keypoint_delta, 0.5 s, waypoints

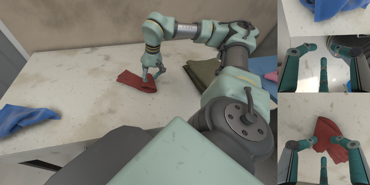R 56 408 446, 0 100 5, -100 0 8, 57, tips 0 -27 147, 23 13 147, -48 28 147. L -532 362 72, 19 97 17, 73 -25 64, 39, tips 0 28 146, 24 -14 147, -24 -14 146. Base. Head -42 50. Camera 1260, 0 77 64, 100 0 0

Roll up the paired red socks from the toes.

R531502492469508525467488467t500501500i500499500m500500500 L500500500503499503497501497t500500500i500499500m500500500 B500500500
